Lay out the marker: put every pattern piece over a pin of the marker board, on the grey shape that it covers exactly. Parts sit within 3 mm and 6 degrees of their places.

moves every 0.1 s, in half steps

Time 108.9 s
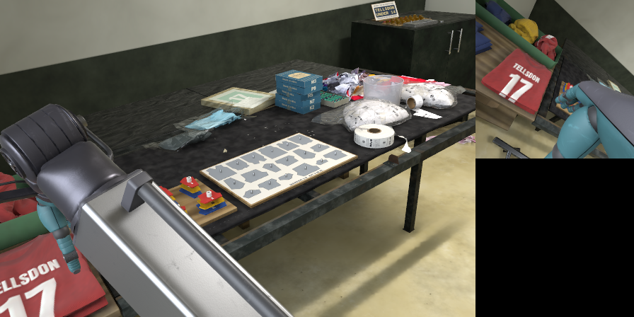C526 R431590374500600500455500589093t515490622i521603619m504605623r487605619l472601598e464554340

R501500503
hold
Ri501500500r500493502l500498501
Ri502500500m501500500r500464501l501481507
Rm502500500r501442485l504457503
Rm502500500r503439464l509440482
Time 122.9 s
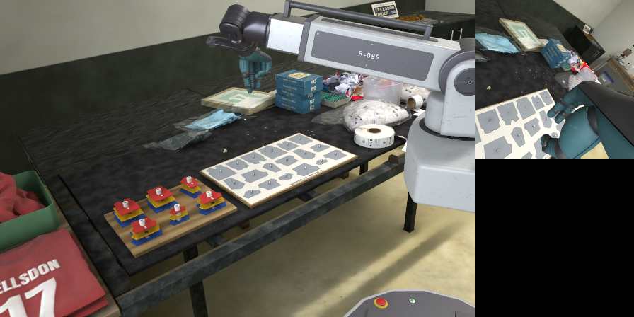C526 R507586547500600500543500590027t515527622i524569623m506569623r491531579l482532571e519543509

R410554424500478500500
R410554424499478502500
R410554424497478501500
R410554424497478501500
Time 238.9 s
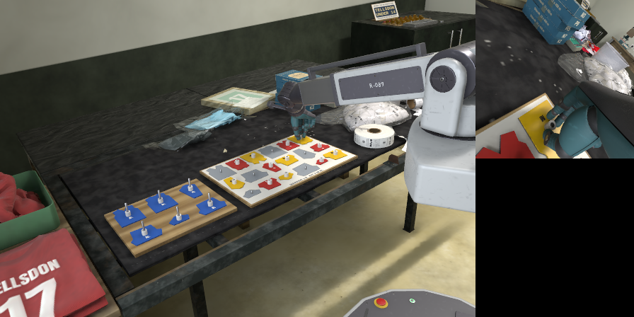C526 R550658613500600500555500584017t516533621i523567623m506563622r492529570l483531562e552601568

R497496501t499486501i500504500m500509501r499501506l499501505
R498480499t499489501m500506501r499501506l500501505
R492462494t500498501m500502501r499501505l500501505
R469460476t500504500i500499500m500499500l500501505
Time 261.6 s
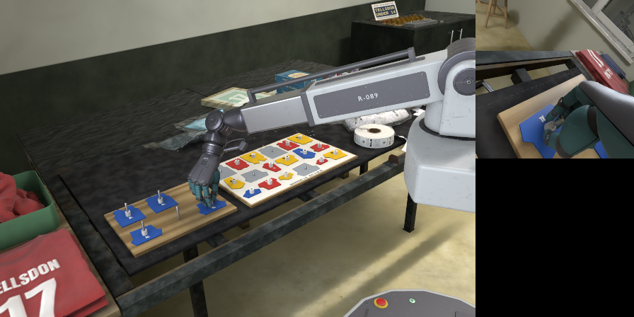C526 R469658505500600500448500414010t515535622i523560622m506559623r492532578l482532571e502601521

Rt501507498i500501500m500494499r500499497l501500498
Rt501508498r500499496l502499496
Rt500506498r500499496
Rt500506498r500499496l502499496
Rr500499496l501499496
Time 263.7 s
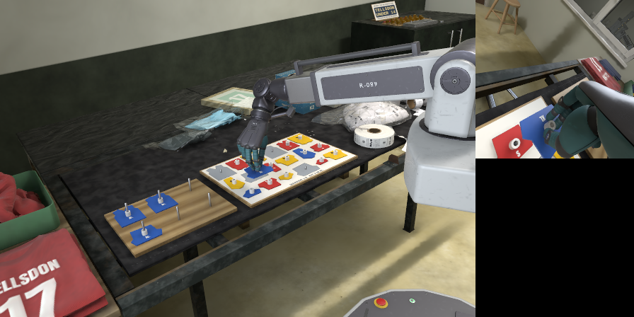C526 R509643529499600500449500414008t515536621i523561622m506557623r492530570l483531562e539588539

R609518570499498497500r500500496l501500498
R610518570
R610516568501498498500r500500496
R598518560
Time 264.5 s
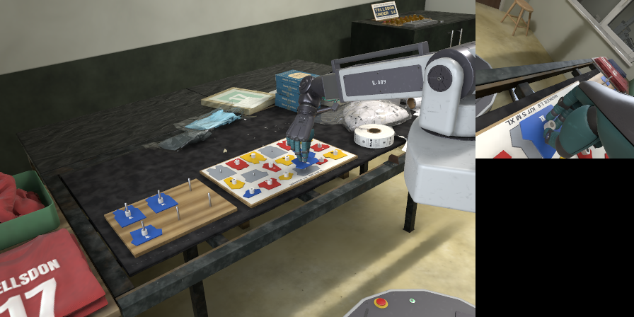C526 R545650551499600500450500413008t515537621i523561622m506557623r492529566l483531559e568594557

Rt499503499m500496498r500500499
R499502502r499500500l501500502
Rr499500501
Rt499503499i500501500r499500502l501500503
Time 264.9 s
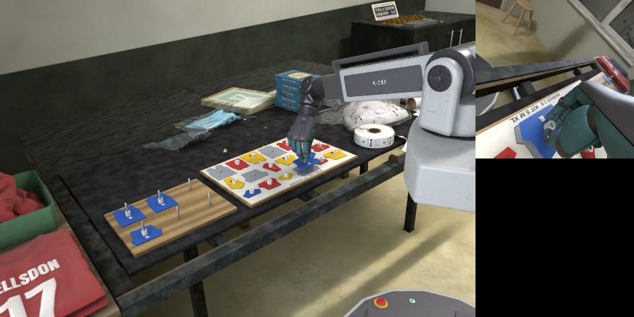C526 R546651552500600500451500413008t515536622i523561622m507557623r492529567l483531560e569595558

R498506499500498500500
R498514499500496500500r500500501l501501503
R497516501
R497516501
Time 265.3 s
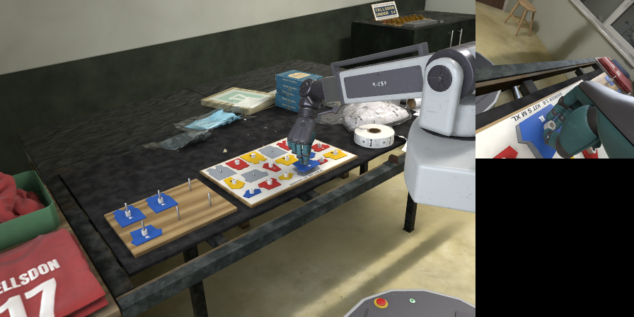C526 R546654552500600500452500412009t515536622i523562622m507557623r492530570l483531562e568596558

R497518501
R500518500t499502499m500497499
R500518500t500501500m500499500r500500499l500500501
R499516502t501500500m500501500r500500499l500500499
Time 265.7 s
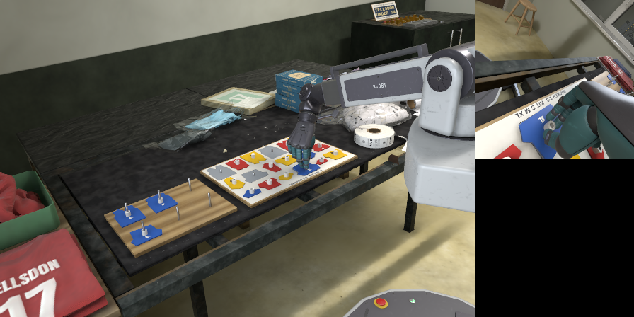C526 R546658552500600500452500412010t515535622i523562622m507557623r492530570l483531563e568600558

Rt500499500i500501500r500500499l501500500
Ri500502500m500501500r499500500l501500500
R497506501t500498500i500502500m500502500r500500501
Rt500496500i500503500m500504500
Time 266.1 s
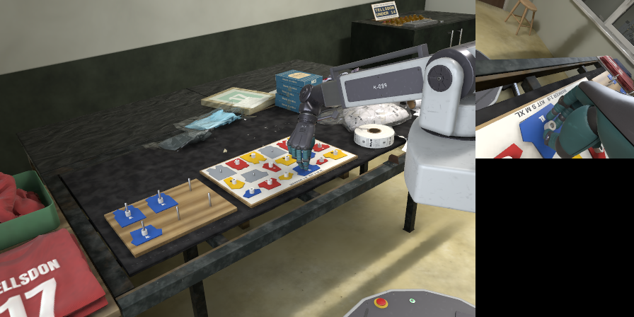C526 R546658552500600500452500412011t515535621i523564622m507558623r492530570l483531562e568600558

Rt500491500i500507500m500510500r500500502l500500502
R499502502t500489501i500507501m500514501r500501503l500501505
R499498502t500488502m499514501r500500504l500501506
R497482501t500491501i500501500m499510500r499501503l500501506
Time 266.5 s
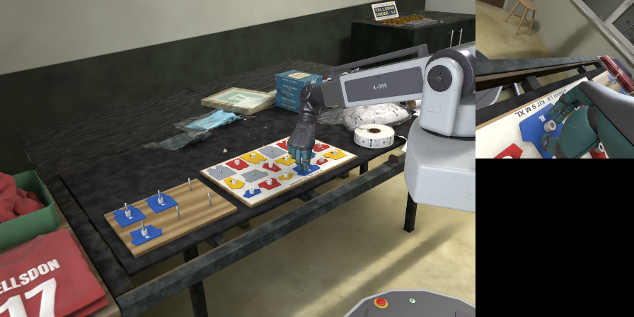C526 R546658552500600500452500412029t515526622i523571623m506570623r492530574l482531566e568600558

R493466497i500499500m500503500r499501503
R471460482500506500500t500502500i500498500m500497500r499501502
R442462464500512500500t500504500i500498500m500495500l500501502
R414470448500516500500m500496500r500500501
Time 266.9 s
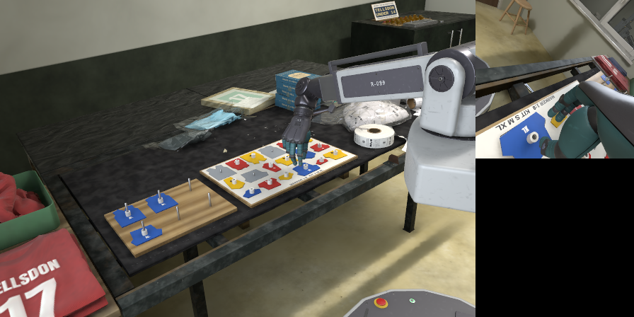C526 R540650548500600501448501414031t515524622i523569623m506571623r491531578l482532570e564593554

R394478434497520501500
R384482427499524502500
R382484426499524502500
R382486426499524502500
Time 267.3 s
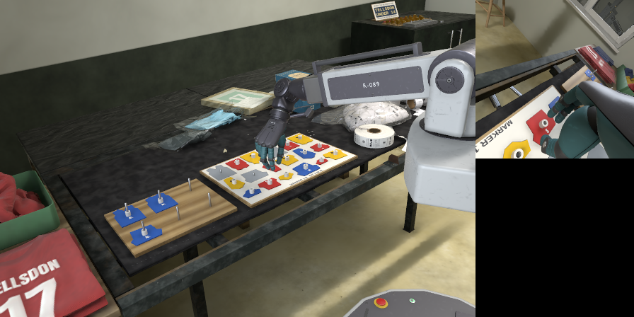C526 R516646533501600500435501424028t515526622i523569623m506569623r491531578l481532570e548590540

R382486426499524502500
R382486426499524502500
R382486426499522502500
R382490426498522504500
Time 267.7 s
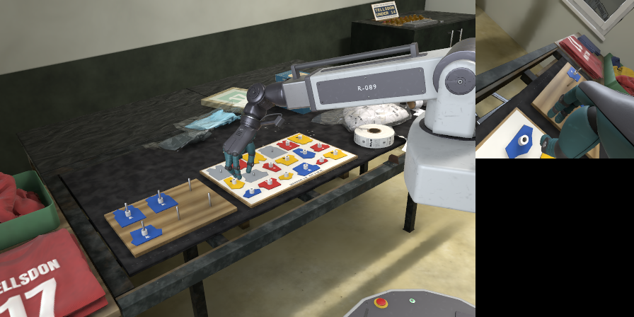C526 R491642517502600500423502436028t515526622i523568623m506569623r491531578l481532570e530587525

R382494426498524504500
R382498426499524502500
R381498425501524503500
R381500425501524503500
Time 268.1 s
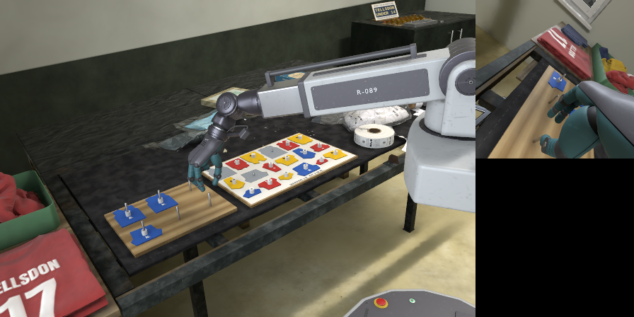C526 R466641500501600500413501450028t515526622i523568623m506569623r491531578l481532570e510587509

R382500426499524502500
R381502428499524502500
R381502428500522504500
R392504433500520504500
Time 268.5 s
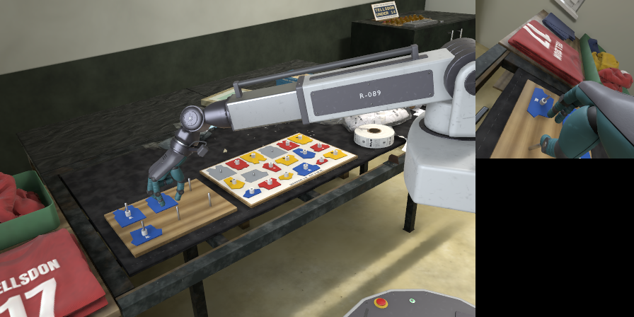C526 R441642484501600500406501465028t515526622i523568623m506569623r491531578l481532570e489587493

R409508444499518502500
R436514463499514502500
R463518480499508502500
R484514492
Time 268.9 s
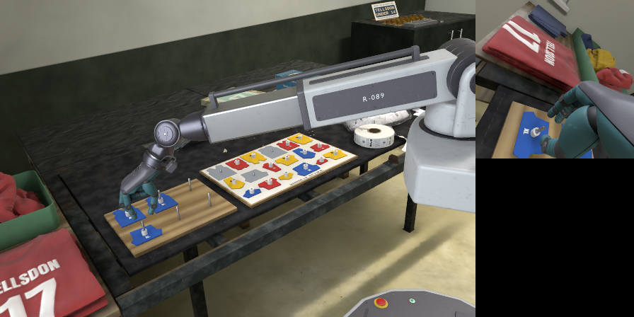C526 R426644475501600500403501475028t515526622i523568623m506569623r491531578l481532570e476590483

hold
hold
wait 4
R501498503
hold
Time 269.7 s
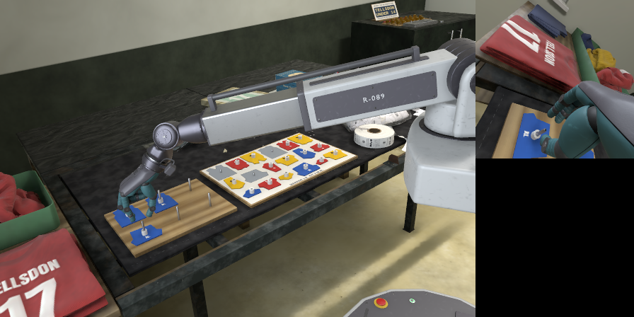C526 R426645474500600500403500475028t515526622i523568623m506569623r491531578l481532570e476591483

hold
hold
R501514503t500502500i500497500m500498500
R503530504500502500500t500504500i500495500m500496500
R503544504m500496500
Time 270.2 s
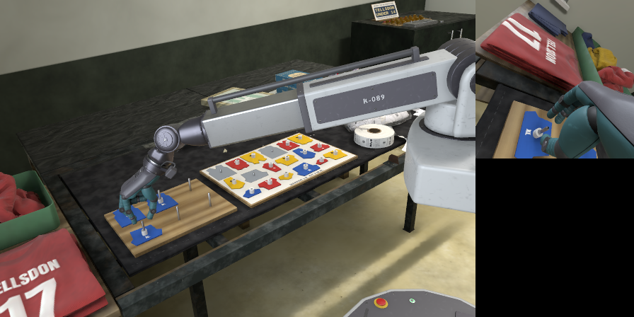C526 R426648475500600500403500476024t516527622i523566623m506567623r491531578l481532570e476594483

R501548503t499504500i500495499m500496500
R501542503t499504500i500495499m500496500
R501528503t500504500m500496500
R499514502t500504500i500499500m500496500
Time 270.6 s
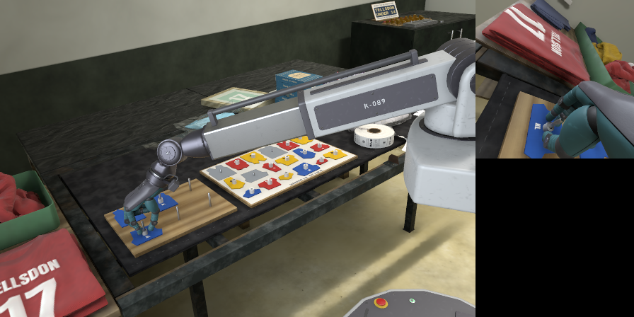C526 R426657475500600500403500476014t515532622i523560622m506562623r491531578l481532570e476601483

Rt500504500m500496500
Rt500504500m500496500
Rt500504500i500499500m500496500
Rt500501500i500502501m500499500
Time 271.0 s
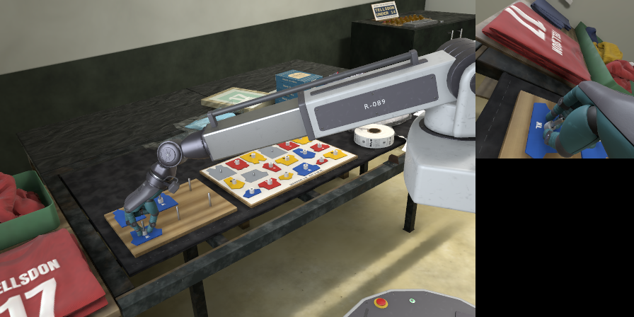C526 R426657475500600500403500476009t515536622i524561622m506558623r491531578l481532570e476602483

Rt500505498i500501500m500498499r500500498l501500499
Rt501508497i500499500m500497498r500499496l502499496
Rt500506498i500499500
R501498503t500506498i500498499m500496498r500499496l502499496
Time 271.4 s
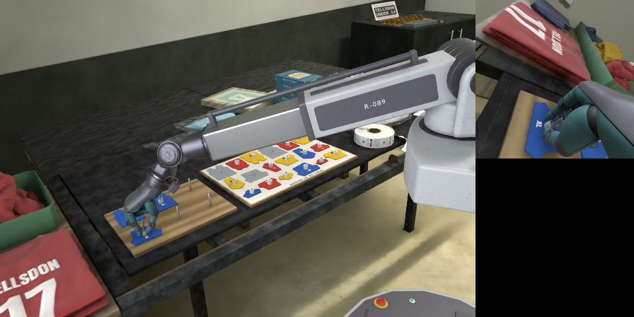C526 R426657475500600500403500476008t515537622i524561623m506558623r491531576l483531567e476602483

R501488503r500499496l501499496
R499474502m500495499r500499496
R500462500i499498500r500499496l501500497
R500454500t500506498r500499496l501500498
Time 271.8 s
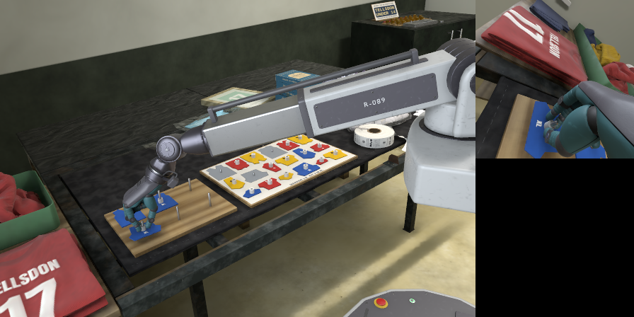C526 R426653475500600500403500476007t515537622i524561622m506558623r492529572l483530563e477597483

R499446502r500499496l501500498
R504444506t500507498m499495498r500499496l500500498
R524456525
R546474547
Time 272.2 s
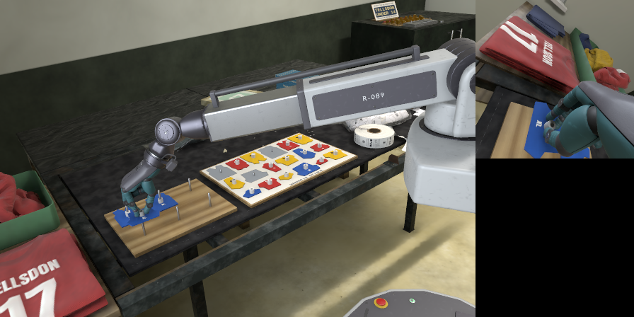C526 R428642477500600500403500476007t515537622i523561623m506557623r492528568l483530560e479588485

R571488569r500500497
R587496583500498500500t500505498i500499500m500496498r500501498
R595498589l501501501
R596500592t499505498
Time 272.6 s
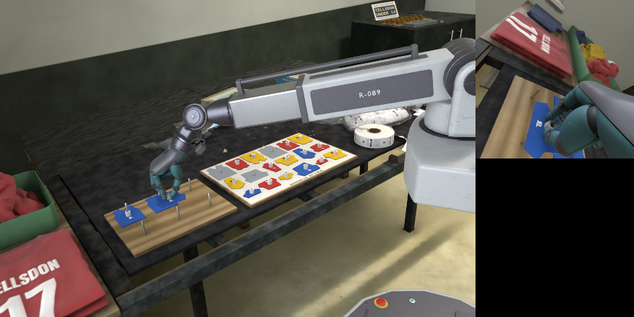C526 R446640493499600500403499475007t515537622i523561623m506557623r492529567l483531559e496586499

R595500594t499506498
R595500594501498498500t499507498i500498500r500500498
R597502593l501500500
R595504594m500495498r500500497
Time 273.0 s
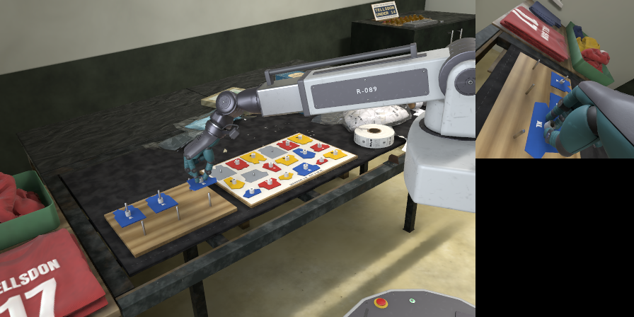C526 R464640511499600500403499475007t515537622i523561623m506558623r492529567l483531559e515586514

R595508594
R596514592
R594522591501498498500
R590530590
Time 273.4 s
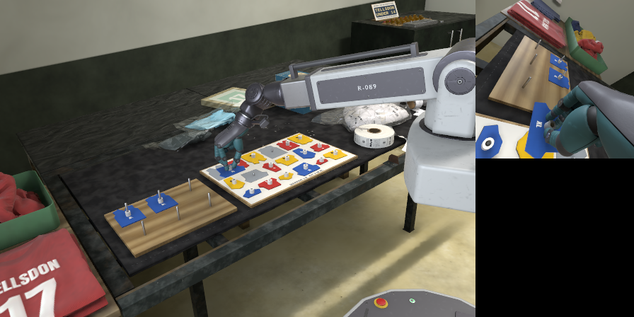C526 R487643533499600500403499474007t515537622i524561622m506558623r492529566l483531559e533588530

R579534580
R567534565
R544530543
R524524525
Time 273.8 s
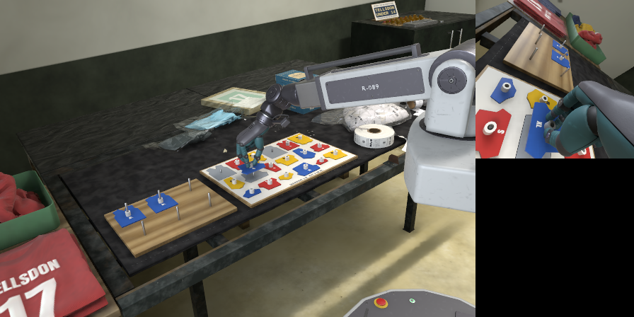C526 R502650546499600500404499474007t515537622i524560622m506558623r492529566l483531559e545593541

R507514512
hold
R499500502
hold
hold
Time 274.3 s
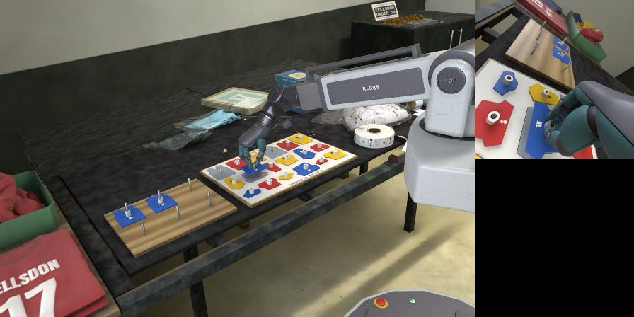C526 R503651548500600500404500474007t515537622i524560622m506558623r492529566l483531559e546595542

hold
R498502499
hold
R498500499
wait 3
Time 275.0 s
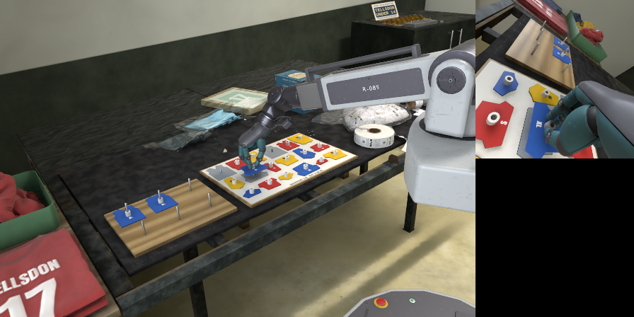C526 R503651548500600500404500474007t515537622i524560622m506558623r492529566l483531559e545595542

R500506500
R501512498
R500514500
R500514500
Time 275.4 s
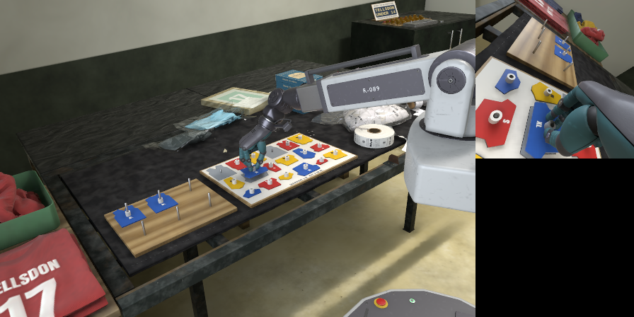C526 R503654547500600500404500474007t515537622i524560622m506558623r492529566l483531559e546596542

R499516502
R499520502t500505498i500499500m500496498
R499520502t500502499m500499499r500500499
R500516500t500499500i500501500m500501500r500500501l500500499
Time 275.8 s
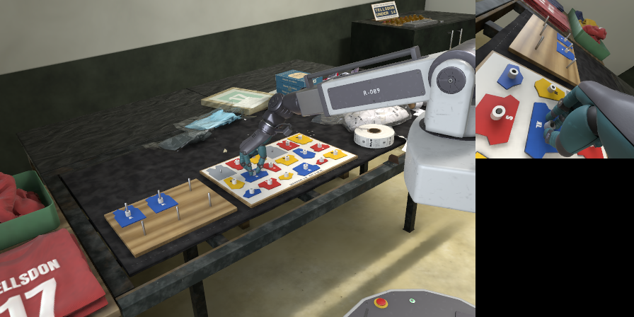C526 R503657547500600500404500474007t515537622i524560622m506558623r492529566l483531559e545600542

R500508500r499500500l499500500
Rt500499500i500502500m500501500r500500499l500500501
Rt500498500m500501500r500500499l501500500
Rt500496500i500503500m500504500l501500500
Rt500490500i500506500m500509500r500500503l500500503
R499502502t500487501i500508500m500513500r499501505l500500506
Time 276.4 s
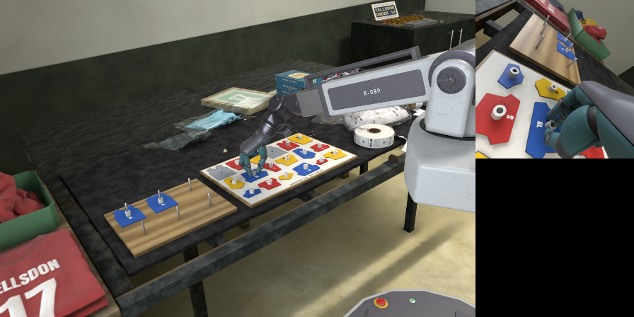C526 R503658547500600500404500474011t515536621i524564623m506560622r492529566l483531558e546600542

R499496502t501486501i500505500m500513500r499501506l500500504
R499480502t501489501i500501500r499502505l500501508
R493464497t501497500m501500500r500502504
R469456485t500503500m500496500r500501503l500501506
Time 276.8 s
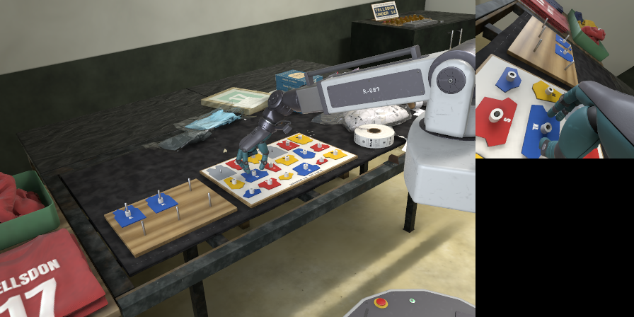C526 R502654547500600500404500474035t515522622i524569623m506573622r491531575l482531567e545597542

R442456472t500505500r500500502l500501502
R415462460r500500502l500501502
R396468448l500501502
R385474443
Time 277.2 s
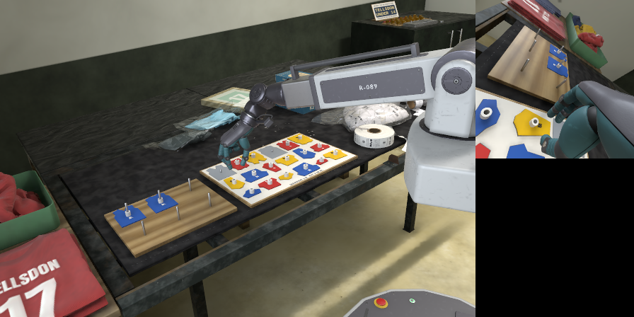C526 R486645539501600500404501474028t515526622i524568623m506569622r492532578l482532569e531590535

R384476442
R384484442
R382492441499502502500
R380498441
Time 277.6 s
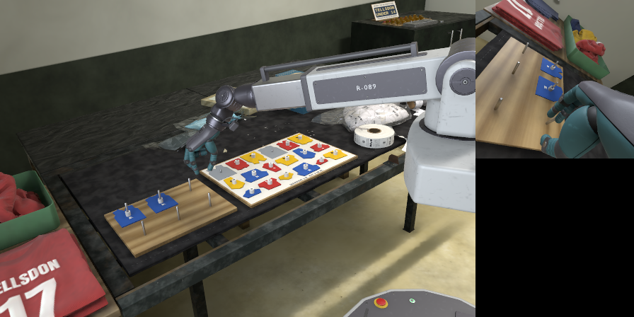C526 R460641526501600500403501474028t515526622i524568623m506569622r492532578l482532570e508587525

R382500441
R382500441
R382500441
R381500443
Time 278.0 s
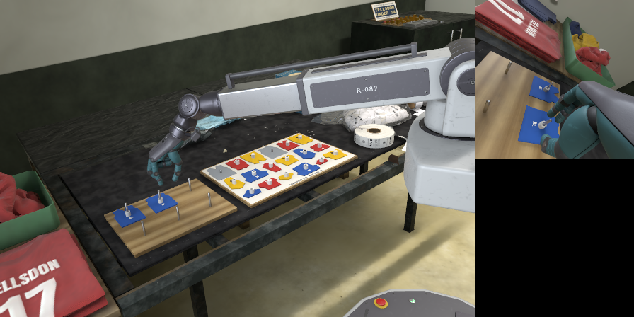C526 R435641512501600500403501474028t515526622i524568623m506569622r492532578l482532570e484587515

R383502444
R398508449
R416512458499502502500
R443516475
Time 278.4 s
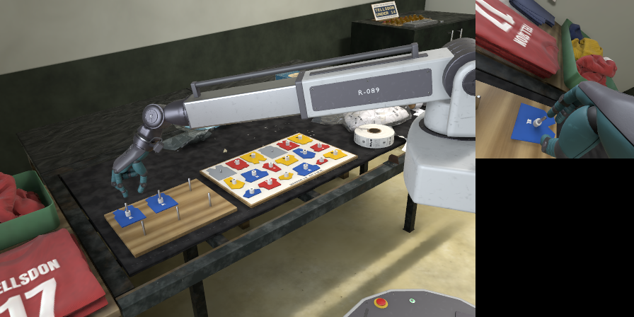C526 R413642501501600500403501475028t515526622i524568623m506569622r492532578l482532570e462589506

R468518487
R488512497
hold
hold
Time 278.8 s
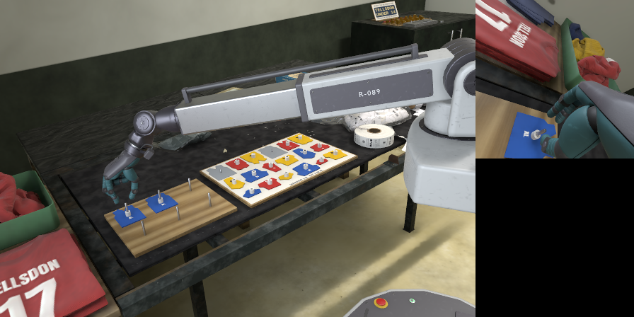C526 R408645499500600500403500475028t515526622i524568623m506569622r492532578l482532570e458591505

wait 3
R501498503
hold
hold
R501500503
hold
R501506503t500503500i500497500m500498501
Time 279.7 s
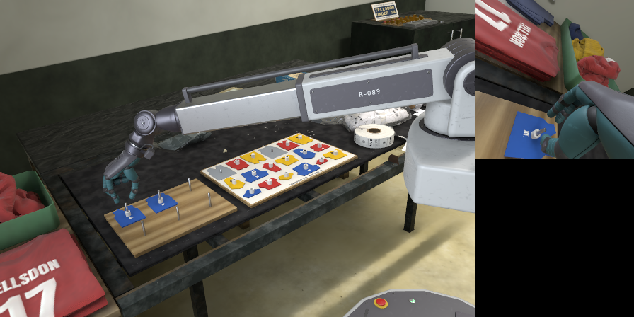C526 R409645499500600500403500475028t515526622i524568623m506569622r492532578l482532570e459591505

R501520503t500504500i500495500m500497501
R501536503t500504500i500495500m500496500
R503548504500502500500t499504500i500495499m500495500
R503548504t499504500i500495499m500495500
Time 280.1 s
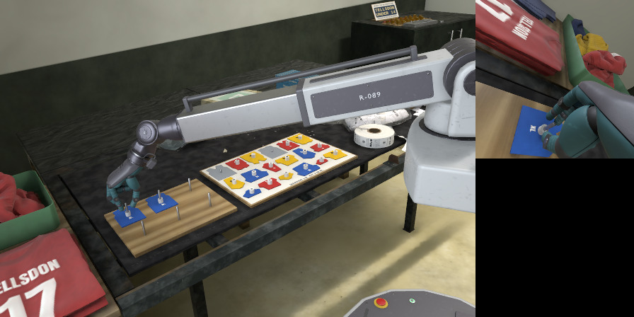C526 R409654499500600500403500476017t515531622i524562623m506564623r492532578l482532570e459597505

R501536503t500504500i500496499m500495500
R502520501t500504500i500499500m500495500
R502510501t500504500m500495500
Rt500504500i500504501m500495500
